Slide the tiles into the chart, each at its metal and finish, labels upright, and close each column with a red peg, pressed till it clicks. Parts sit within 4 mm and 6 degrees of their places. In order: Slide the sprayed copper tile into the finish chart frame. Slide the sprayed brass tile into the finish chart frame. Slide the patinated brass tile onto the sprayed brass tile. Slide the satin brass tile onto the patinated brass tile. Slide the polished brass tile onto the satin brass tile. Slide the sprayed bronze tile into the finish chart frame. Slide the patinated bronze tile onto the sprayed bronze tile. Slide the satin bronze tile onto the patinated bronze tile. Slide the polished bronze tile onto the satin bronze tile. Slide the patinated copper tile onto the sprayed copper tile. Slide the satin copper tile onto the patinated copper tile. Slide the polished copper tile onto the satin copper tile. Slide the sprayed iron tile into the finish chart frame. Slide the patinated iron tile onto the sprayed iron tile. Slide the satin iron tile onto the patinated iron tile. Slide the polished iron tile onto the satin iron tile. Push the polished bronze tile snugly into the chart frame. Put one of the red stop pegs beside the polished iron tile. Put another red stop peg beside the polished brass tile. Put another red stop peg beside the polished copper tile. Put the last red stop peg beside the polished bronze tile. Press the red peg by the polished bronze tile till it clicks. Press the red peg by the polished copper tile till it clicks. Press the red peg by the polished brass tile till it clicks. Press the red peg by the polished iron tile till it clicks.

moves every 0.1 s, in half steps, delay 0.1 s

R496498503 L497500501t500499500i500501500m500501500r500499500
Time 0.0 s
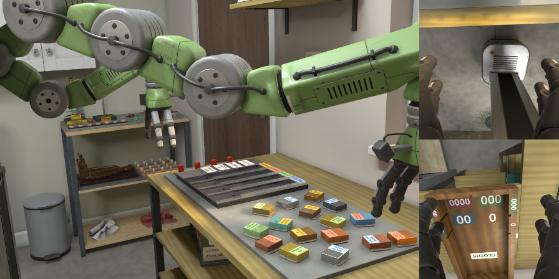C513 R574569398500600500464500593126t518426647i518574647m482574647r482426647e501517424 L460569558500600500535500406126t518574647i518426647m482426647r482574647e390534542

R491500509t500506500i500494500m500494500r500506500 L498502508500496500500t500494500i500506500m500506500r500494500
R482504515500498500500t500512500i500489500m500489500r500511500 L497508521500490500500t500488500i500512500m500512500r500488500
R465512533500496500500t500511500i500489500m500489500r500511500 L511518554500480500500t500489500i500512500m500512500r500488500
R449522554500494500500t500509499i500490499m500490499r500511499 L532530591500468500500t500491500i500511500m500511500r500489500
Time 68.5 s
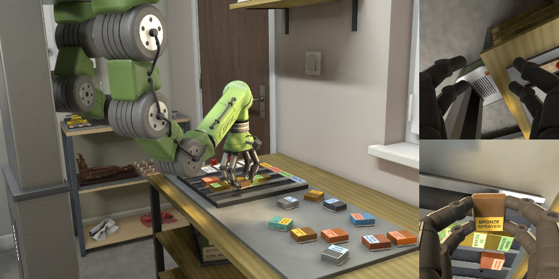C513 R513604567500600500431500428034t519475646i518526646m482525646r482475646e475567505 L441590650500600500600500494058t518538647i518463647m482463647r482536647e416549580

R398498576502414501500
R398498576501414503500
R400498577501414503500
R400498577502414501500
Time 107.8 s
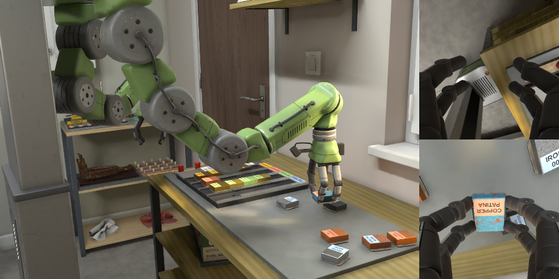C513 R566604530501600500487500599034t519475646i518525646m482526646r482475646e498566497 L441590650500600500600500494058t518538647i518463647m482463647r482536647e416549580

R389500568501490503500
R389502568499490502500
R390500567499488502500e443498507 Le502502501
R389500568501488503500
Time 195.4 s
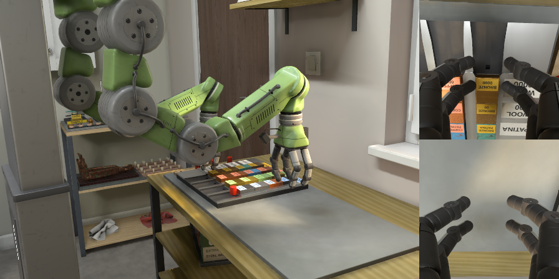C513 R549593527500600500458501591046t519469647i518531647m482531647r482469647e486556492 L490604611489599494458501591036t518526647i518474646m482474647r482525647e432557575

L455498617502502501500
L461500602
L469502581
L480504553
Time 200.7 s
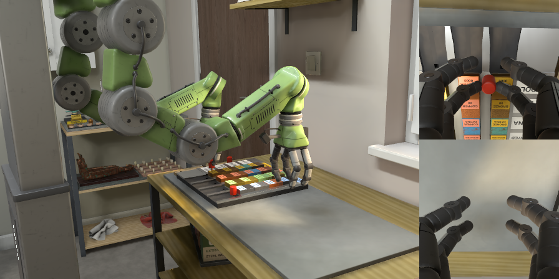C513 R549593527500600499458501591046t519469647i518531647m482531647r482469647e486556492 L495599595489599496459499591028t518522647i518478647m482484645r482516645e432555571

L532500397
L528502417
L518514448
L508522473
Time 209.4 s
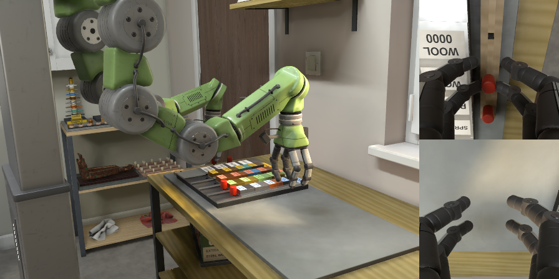C513 R549593527500600499458501591046t519469647i518531647m482531647r482469647e485556492 L495606646489599495459500591028t518522646i518478647m482484646r482516646e446551596

L498452478
L498468455
L498484426
L498494401
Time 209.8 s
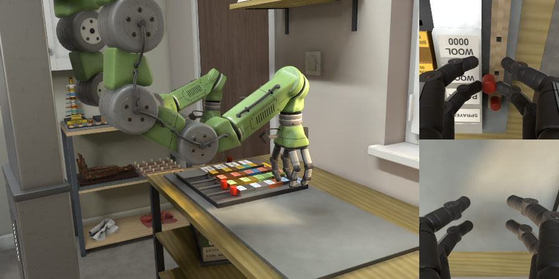C513 R549593527500600499458501591046t519469647i518531647m482531647r482469647e485556492 L495599640489599495459500591028t518522646i518478647m482484646r482516646e445549594

L498500380
L499500371
L497500370
L498500373
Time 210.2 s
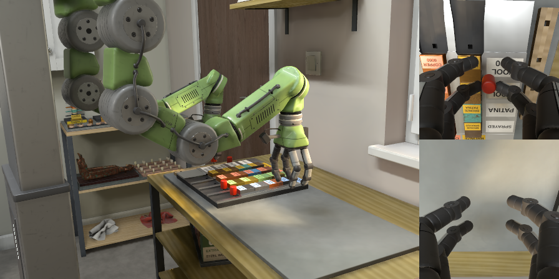C513 R549593527500600499458501591046t519469647i518531647m482531647r482469647e486556492 L495599612489599496459499591028t518522646i518478647m482484646r482516646e436554577

L497500386
L497502407
L498512437
L498522462
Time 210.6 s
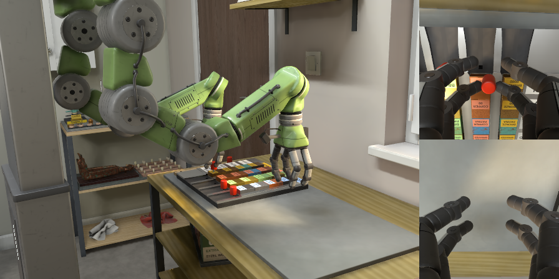C513 R549593527500600500458501591046t519469647i518531647m482531647r482469647e486556492 L495600593489599496459499591028t518522646i518478647m482484646r482516646e431556570

L500524484
L498522495
L498514499
hold
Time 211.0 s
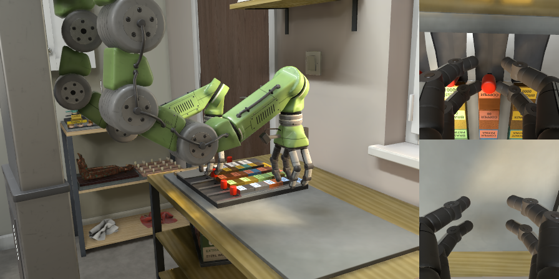C513 R550593527500600500458501591046t519469647i518531647m482531647r482469647e486556492 L495604591488599495459500591028t518522646i518478647m482484646r482516646e431559570

L498498499
hold
hold
hold
L501506503
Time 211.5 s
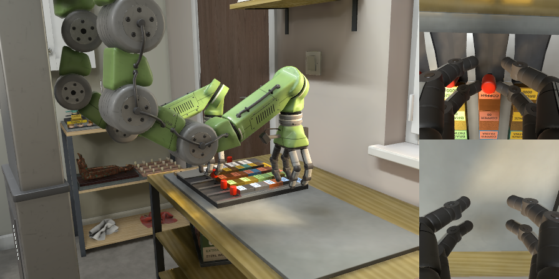C513 R549593527500600500458501591046t519469647i518531647m482531647r482469647e486556492 L495604591489599495459500591028t518522646i518478647m482484646r482516646e430559570

L502514505
L500514504
L497510501e500500500
L498508499e498496499
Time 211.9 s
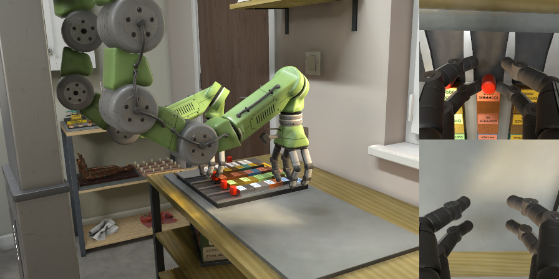C513 R550593527500600499458501591046t519469647i518531647m482531647r482469647e486556492 L495607592489599495459500591028t518522646i518478647m482484646r482516646e431561570

L498506499
L498508499
L498506499
hold
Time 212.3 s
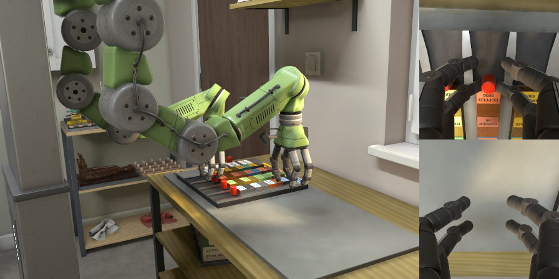C513 R549593527500600500458501591046t519469647i518531647m482531647r482469647e485556492 L495608591489599495459500591028t518522646i518478647m482484646r482516646e430560570

hold
hold
L494510499
L494516499
L494518499
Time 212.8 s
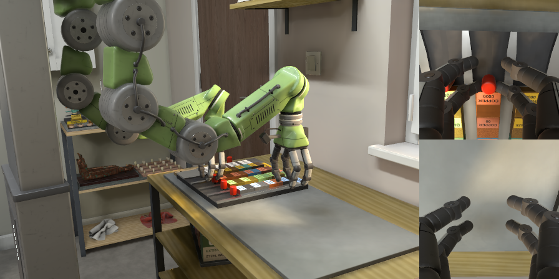C513 R549593527500600500458501591046t519469647i518531647m482531647r482469647e486556492 L495609591489599495459500591028t518522646i518478647m482484645r482516645e430561570

L494516499
L494510499
L494504499
L496504500
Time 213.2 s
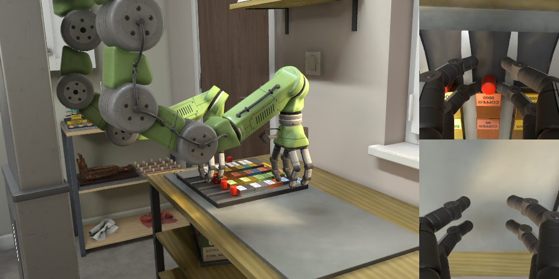C513 R549593527500600500458501591046t519469647i518531647m482531647r482469647e486556492 L495610591490599495459500591028t518522646i518478647m482485645r482516645e430562569

L496504500
hold
hold
Lm500508498r500492498
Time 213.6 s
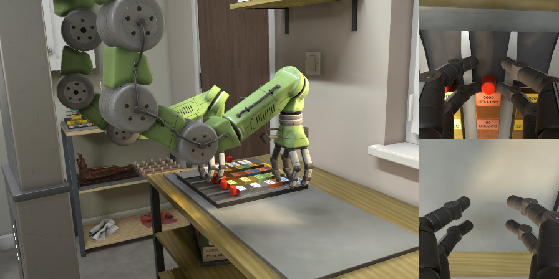C513 R549593527500600500458501591046t519469647i518531647m482531647r482469647e486556492 L495610591489599495459500591028t518522646i518478647m482484645r482516645e430561569

Lm500501500r500499500
Lt500501500i500499500m500499500r500501500
Lt500502500i500498500m500499500r500502500
Lt500503500i500497500m500498500r500502500
Lt500504500i500496500m500498500r500503500
Lt500501500m500497500
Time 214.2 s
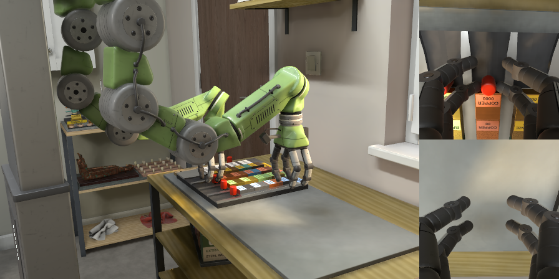C513 R550593527500600500458501591046t519469647i518531647m482531647r482469647e486556492 L495610591489599495459500591031t518524646i518477647m482482645r482518645e430562569

Lm500498500
L497494498m500495500r500504500
L498484499m500495501r500505501
L499474502
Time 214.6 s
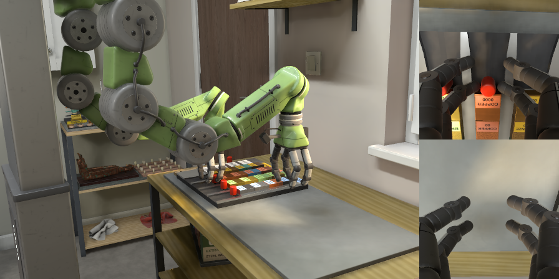C513 R549593527500600500458501591046t519469647i518531647m482531647r482469647e486556492 L494610591489599495459500591035t518525646i518474647m482478645r482522645e430561569

L501468507t500501500m500497501r500503501
L505472524
L510484547
L519494577r500501500
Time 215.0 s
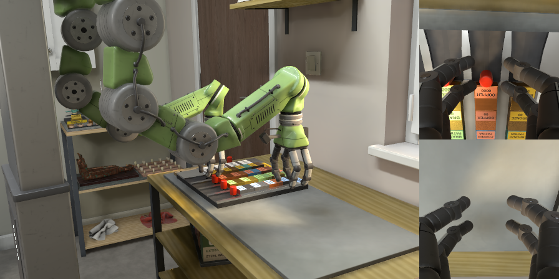C513 R549593527500600500458501591046t519469647i518531647m482531647r482469647e486556492 L495604595489599495459500591036t518526646i518474647m482475646r482525646e433558572

L525498603
L530498620
L529498624
L529498624
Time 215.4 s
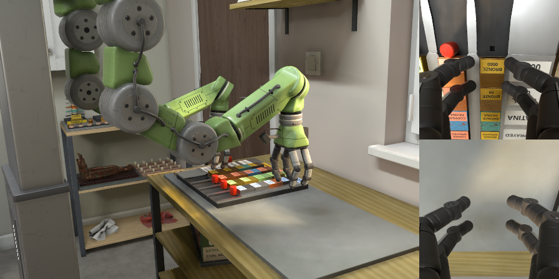C513 R550593527500600500458501591046t519469647i518531647m482531647r482469647e486556492 L500604613488599494459501591036t518526646i518474647m482474646r482526647e441555580

L529498624
L528498619
L526496609
L521498585
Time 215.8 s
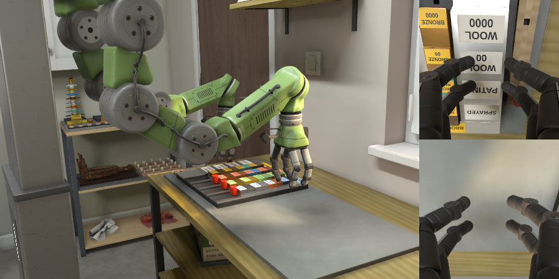C513 R549593527501600500458501591046t519469647i518531647m482531647r482469647e485556491 L507604639488599494459501591036t518526646i518474647m482474646r482526647e453548596

L514502556
L507506529
hold
L500500500
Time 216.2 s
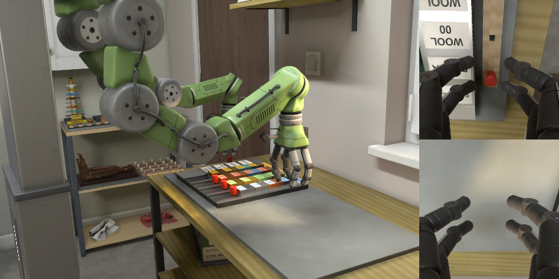C513 R550593527500600499458501591046t519469647i518531647m482531647r482469647e485556491 L510605652488599494459501591036t518526646i518474647m482474646r482526647e459540605

hold
hold
hold
L498506499t500496500i500504500m500504500r500496500
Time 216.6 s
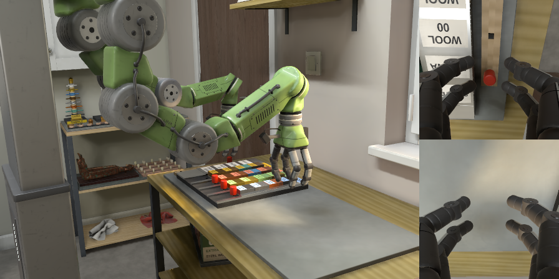C513 R549593527500600499458501591046t519469647i518531647m482531647r482469647e485556491 L510605653489599495459500591036t518526646i518474647m482474646r482526647e459540605

L497514501t500494498i500511497m500510497r500490497
L497522501t500499500i500502500m500502500r500498500
L498524499t500497500i500505499m500504499r500495499
L497520496t500489497i500515495m500515495r500485495
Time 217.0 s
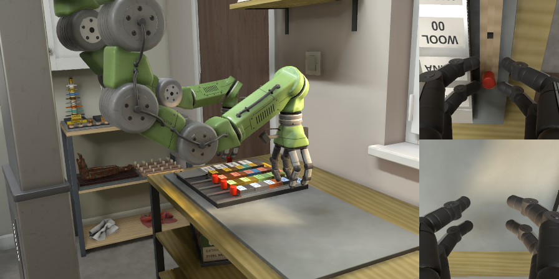C513 R549593527500600500458501591046t519469647i518531647m482531647r482469647e485556491 L510609653489599495459500591027t518523646i518480646m482480645r482520645e459541605

L499510497t500500501i500501500m500501500r500499500
Li500495502m500495502r500505502
Lt500506502i500490503m500493502r500507502
Lm500495502r500505502
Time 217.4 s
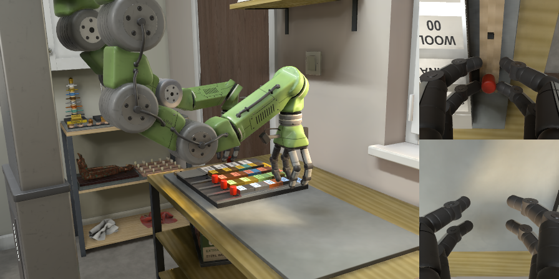C513 R549593527500600500458501591046t519469647i518531647m482531647r482469647e485556491 L510611653489599495459500591024t518521646i518482646m482480646r482520646e459541606

Lm500498500r500502500
hold
Lm500501500r500499500
L497496498
hold
L497496498
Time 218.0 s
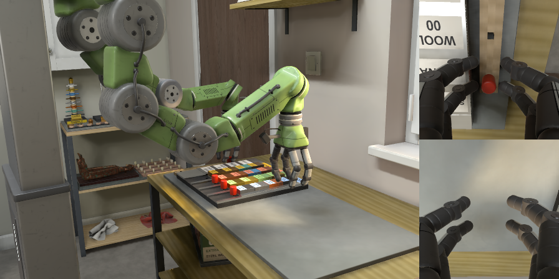C513 R549593527500600499458501591046t519469647i518531647m482531647r482469647e485556491 L510611653489599495459500591028t518522646i518478646m482478647r482522647e459541605

hold
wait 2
Lm500511498r500489498
Lm500515495r500485495
Lm500515495r500485495
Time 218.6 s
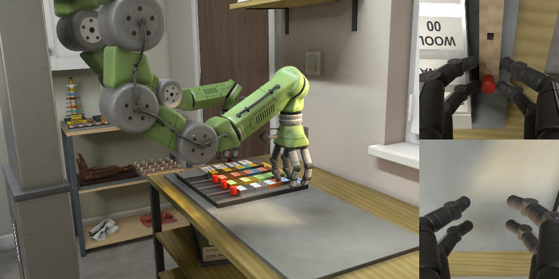C513 R549593527500600499458501591046t519469647i518531647m482531647r482469647e485556491 L510611653489599495459500591028t518522646i518478646m482483646r482517646e459541605

Lm500515494r500485494
hold
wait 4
L499488497
L497474496
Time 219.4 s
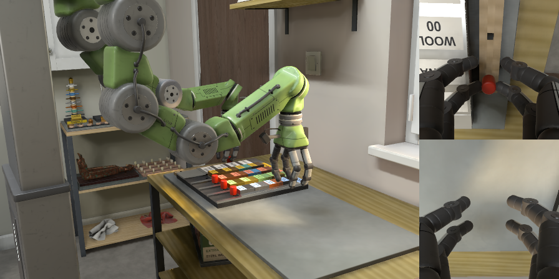C513 R549593527500600499458501591046t519469647i518531647m482531647r482469647e485556491 L510611653489599495459500591028t518522646i518478646m482484645r482516646e459541605

L497454496
L497444494
L490450481
L479468459
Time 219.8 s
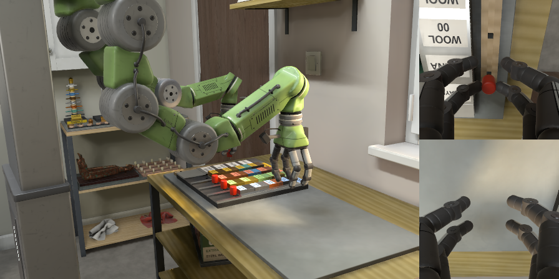C513 R549593527500600499458501591046t519469647i518531647m482531647r482469647e485556491 L510602652489599495459500591028t518522646i518478646m482484645r482516646e458541604

L466484433
L457494409
L448500393
L443500384
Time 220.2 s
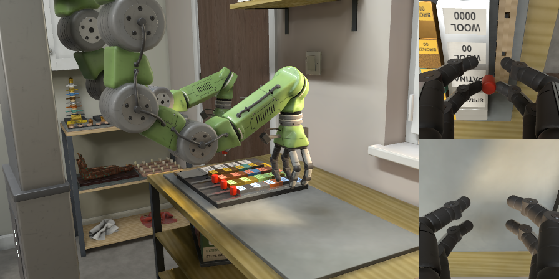C513 R549593527500600499458501591046t519469647i518531647m482531647r482469647e485556491 L504599640489599495459500591028t518522646i518478646m482484645r482516646e451547595

L443500381
L445502385
L453502403
L464506425
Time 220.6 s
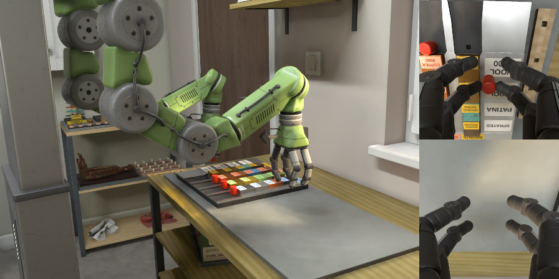C513 R549593527500600500458501591046t519469647i518531647m482531647r482469647e485556492 L493599617490599496459499591028t518522646i518478646m482484645r482516646e436554579

L476516452
L487528474
L494526490
L497518498
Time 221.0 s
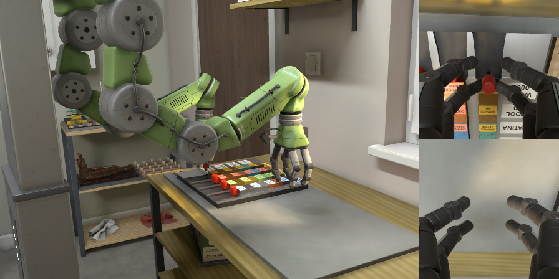C513 R549593527500600500458501591046t519469647i518531647m482531647r482469647e486556492 L488602606489599495459500591028t518522646i518478646m482484645r482516646e429557573

hold
L498502499
hold
hold
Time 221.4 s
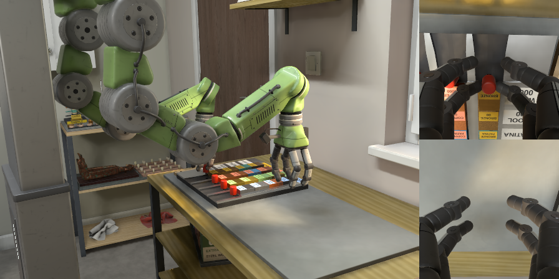C513 R549593527500600500458501591046t519469647i518531647m482531647r482469647e485556492 L488604605489599495459500591028t518522646i518478646m482484645r482516646e428558572

hold
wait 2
L497500501
hold
hold
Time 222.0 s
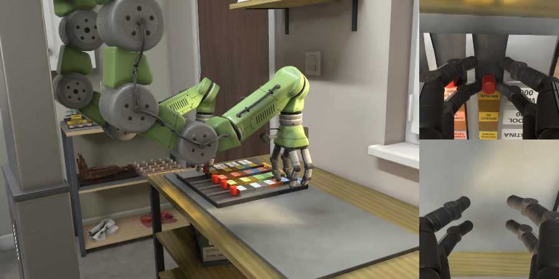C513 R549593527500600500458501591046t519469647i518531647m482531647r482469647e486556492 L487604606489599495459500591028t518522646i518478646m482484645r482516646e428559573

hold
L502506501
L503512502
L503514502
L500510500
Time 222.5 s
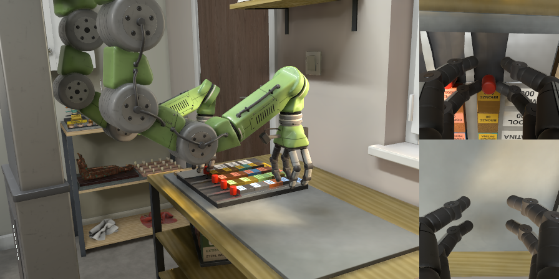C513 R549593527500600500458501591046t519469647i518531647m482531647r482469647e486556492 L488606606489599495459500591028t518522646i518478646m482484645r482516646e429560573

L498508499
L498506499
L498506499
L498506499
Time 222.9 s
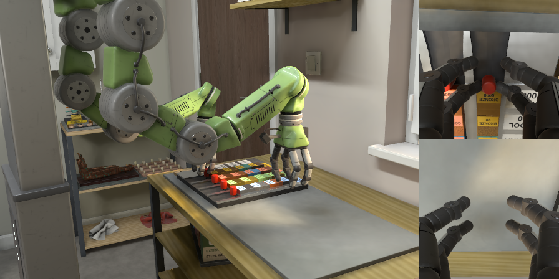C513 R549593527500600500458501591046t519469647i518531647m482531647r482469647e485556492 L488608606489599495459500591028t518522646i518478646m482484645r482516646e429561573

L497506498
hold
hold
hold
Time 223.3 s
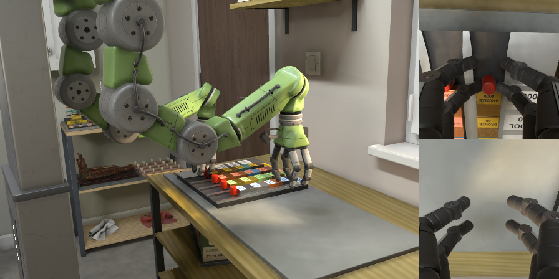C513 R549593527500600500458501591046t519469647i518531647m482531647r482469647e486556492 L488609606489599495459500591028t518522646i518478646m482484645r482516645e429561573

L497510498
L496516500
L494516499
L495516497
L495510497
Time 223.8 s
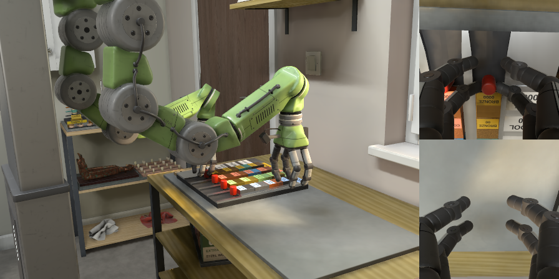C513 R549593527500600500458501591046t519469647i518531647m482531647r482469647e486556492 L488610606490599495459500591028t518522646i518478646m482484645r482516645e428562573

L497504498
L496502500
hold
hold
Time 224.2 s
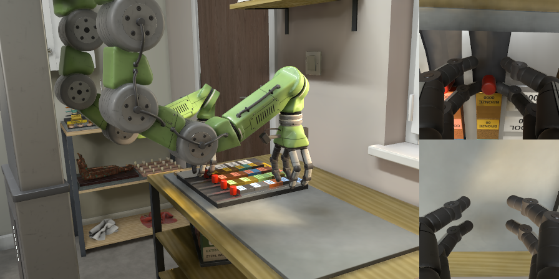C513 R549593527500600500458501591046t519469647i518531647m482531647r482469647e486556492 L488610606489599495459500591028t518522646i518478646m482484645r482516645e428562573

hold
L497504498m500507498r500493498
Lm500501500r500499500
Lt500501500i500499500m500499500r500501500
Lt500502500i500498500m500498500r500501500
Lt500503500i500497500m500498500r500502500
Lt500501500i500498500
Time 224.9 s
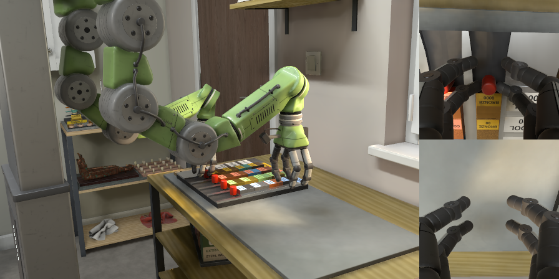C513 R549593527500600500458501591046t519469647i518531647m482531647r482469647e486556492 L488610606489599495459500591029t518523646i518477647m482483645r482518645e428562573

hold
Lm500496500r500503500
L498492499m500495501r500504501
L498480499r500504501
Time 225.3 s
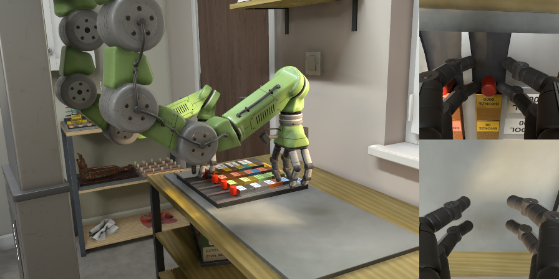C513 R549593527500600500458501591046t519469647i518531647m482531647r482469647e486556492 L488610606489599495459500591032t518524646i518476647m482481645r482519645e428562573

L499470497t500501500m500497501r500503501
L499468497
L499476497r500502500
L498488499
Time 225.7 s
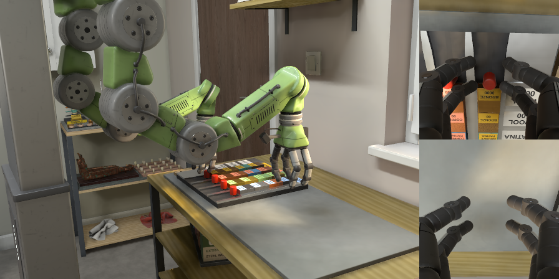C513 R549593527500600500458501591046t519469647i518531647m482531647r482469647e486556492 L488605606489599495459500591033t518525646i518476647m482476646r482523646e429559573

Lr500501500
L498498499
hold
Lt500496500i500505500m500504500r500496500
hold
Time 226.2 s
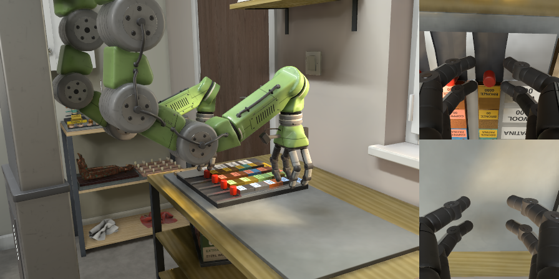C513 R549593527500600500458501591046t519469647i518531647m482531647r482469647e486556492 L488604606489599495459500591033t518525646i518476647m482476646r482524646e429558573

Lt500496500i500505500m500504500r500496500
Lt500496500i500505500m500504500r500496500
Lt500496500i500505500m500504500r500496500
Lt500496500i500505500m500504500r500496500
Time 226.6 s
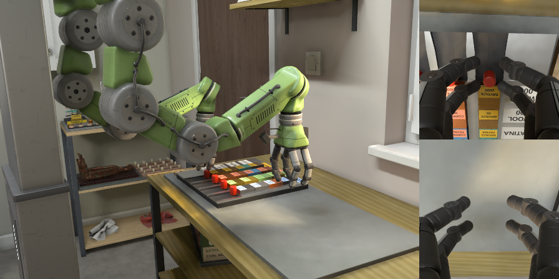C513 R549593527500600500458501591046t519469647i518531647m482531647r482469647e486556492 L488604606489599495459500591021t518519646i518482647m482481646r482519646e429558573

Lt500496500i500505500m500504500r500496500
Lt500496500i500505500m500504500r500496500
Lt500496500i500505500m500504500r500496500
Lt500496500i500505500m500504500r500496500
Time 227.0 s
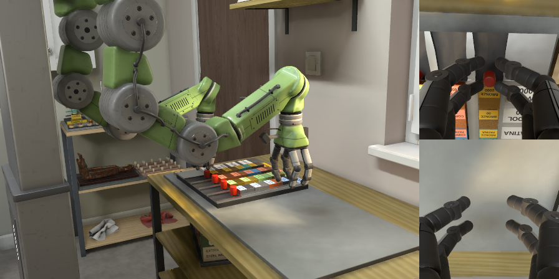C513 R549593527500600500458501591046t519469647i518531647m482531647r482469647e486556492 L488604606489599495459500591009t518513646i518488647m482486646r482514646e429558573

Lt500496500i500505500m500505500r500496500
Lt500496500i500505500m500505500r500496500
Lt500496500i500505500m500505500r500496500
Lt500496500m500505500r500496500
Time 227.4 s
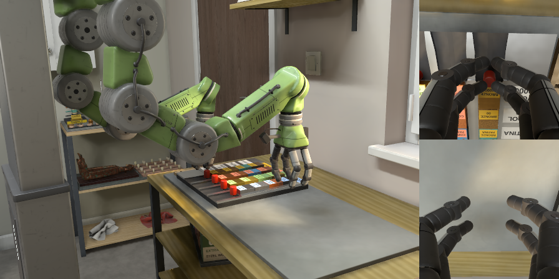C513 R549593527500600500458501591046t519469647i518531647m482531647r482469647e486556492 L488604606489599495459500591000t518509646i518493647m482491647r482510646e429558573

L500500500t500496500m500504500r500495500
L499502502t500496500r500495500
L499506502t500496498i500508497m500506498r500495498
L499512502t500495498m500507497r500494497
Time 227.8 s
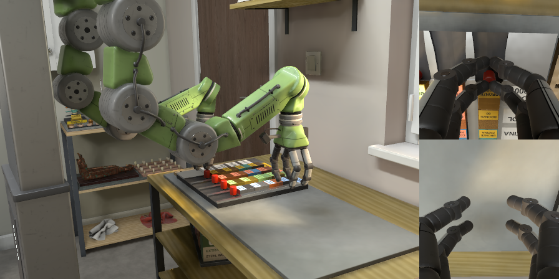C513 R549593527500600500458501591046t519469647i518531647m482531647r482469647e486556492 L488605606489599495459500591000t518507647i518494648m482494647r482507647e429559573

L498518499
L495524497i500507497
L489532496
L489542496t500496498i500506497
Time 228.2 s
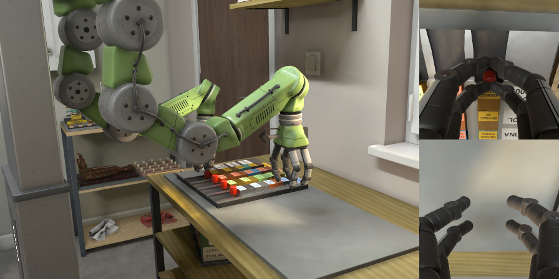C513 R549593526501600500458501591046t519469647i518531647m482531647r482469647e486556492 L488606606490599496459500591000t518507647i518495647m482495646r482507646e429560573

L489540496m500505499r500495499
hold
hold
Lt500497498
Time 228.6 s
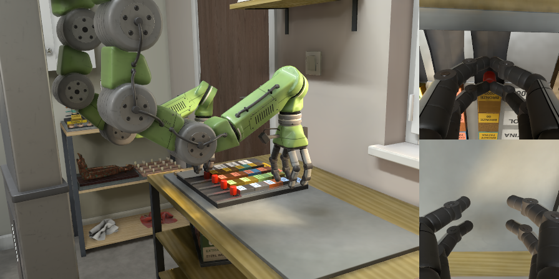C513 R549593526501600500458500591046t519469647i518531647m482531647r482469647e486556492 L488607606493600497459500591000t518507647i518494647m482495645r482508645e428562572

Li500506497m500504500
L493528501i500505497
L497510501
L500496500
